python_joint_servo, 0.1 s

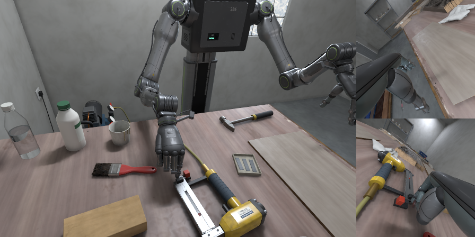R joints 23 29 88 16 -55 15, 775 -445 43, 34 -5 -94, 93 -12 34, 0, tips 25 52 96, 21 56 148, 7 52 88, -12 48 79, -26 46 71. L joints 39 16 101 13 -102 13, 728 265 155, 0 0 -100, -100 0 0, 114, tips 18 13 147, 25 -124 148, 5 -125 149, -15 -125 145, -33 -123 122. Torso joints 735. Camera 1205 -596 571, -79 27 -56, 29 95 4
right.servo_j([0.409, 0.501, 1.538, 0.273, -0.965, 0.270])
right.gripper.move(0.000)
right.move_thumb(0.025, 0.052, 0.096)
right.move_index(0.021, 0.056, 0.148)
right.move_middle(0.007, 0.052, 0.088)
right.move_ring(-0.012, 0.048, 0.079)
right.move_little(-0.026, 0.046, 0.071)
left.servo_j([0.678, 0.284, 1.769, 0.225, -1.772, 0.230])
left.gripper.move(0.114)
left.move_thumb(0.018, 0.013, 0.147)
left.move_index(0.025, -0.124, 0.148)
left.move_middle(0.005, -0.125, 0.149)
left.move_ring(-0.015, -0.125, 0.145)
left.move_little(-0.033, -0.123, 0.122)
torso.move(0.735)

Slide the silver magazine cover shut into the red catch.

right.servo_j([0.393, 0.510, 1.569, 0.279, -0.978, 0.280])
right.move_thumb(0.025, 0.052, 0.095)
right.move_index(0.020, 0.062, 0.150)
right.move_middle(0.007, 0.052, 0.089)
